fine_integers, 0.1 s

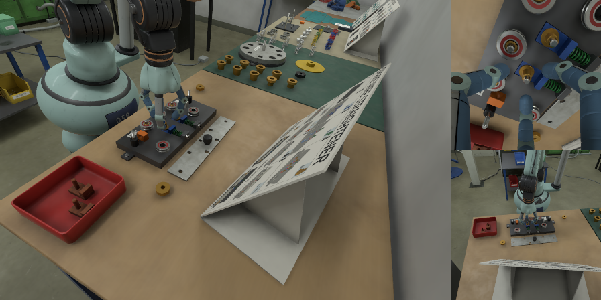R 319 -107 54, 0 0 -100, 100 1 0, 45, tips 0 -31 147, 27 15 146, -27 16 146. Base. Camera 650 -495 423, -26 68 -68, 88 45 12
31920,-10749,5434,-22124,-22297,41,4529,0,-3061,14653,2653,1484,14637,-2672,1556,14627,0,0,0

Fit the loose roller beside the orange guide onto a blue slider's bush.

32453,-11439,7215,-22122,-22300,43,4590,0,-3098,14624,2669,1482,14631,-2698,1584,14600,-13,-5,-1
